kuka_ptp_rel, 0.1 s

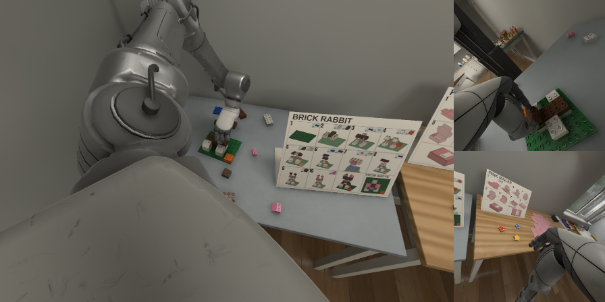R joints 23 47 -3 126 41 -100 34, 588 -381 355, 0 0 -100, 100 -2 0, 104, tips 9 -10 133, 25 112 135, 7 113 135, -11 113 131. L joints 63 74 -123 72 -42 66 12, 393 516 75, 0 0 -100, 86 51 0, 15, tips 15 -28 134, 16 -70 135, 7 -48 67, -11 -47 60. Torso joints 826. Base. Head 55 55. Camera 96 60 763, 33 47 -82, 82 -57 0

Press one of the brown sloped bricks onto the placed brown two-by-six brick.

L: PTP_REL {A1 -0.10, A2 -0.04, A3 0.03, A4 -0.14, A5 0.04, A6 0.01, A7 -0.11}
L: GRIP(0.6)
L: SET_thumb({thumb_x -1.0, thumb_y -0.2, thumb_z 0.9})
